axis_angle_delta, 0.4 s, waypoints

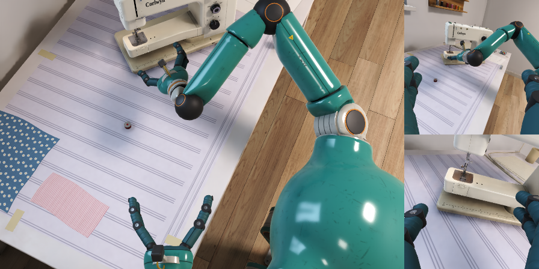R 639 -253 130, 70 -62 -36, -54 -78 31, 113, tips 0 -67 146, 12 64 147, -12 64 147. L 382 170 317, 42 -90 -7, -89 -43 15, 126, tips 0 75 145, 12 -74 147, -12 -74 147. Camera 225 391 1128, 18 -43 -89, -91 -42 2

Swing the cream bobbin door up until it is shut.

right position: -1.2 0.9 1.1; rotation: -0.09 0.51 -0.86 0.2; gripper: 12.6; thumb: 0.0 -0.9 0.0; index: 0.0 0.9 0.0; middle: 0.0 1.0 -0.1
left position: 0.0 0.0 0.0
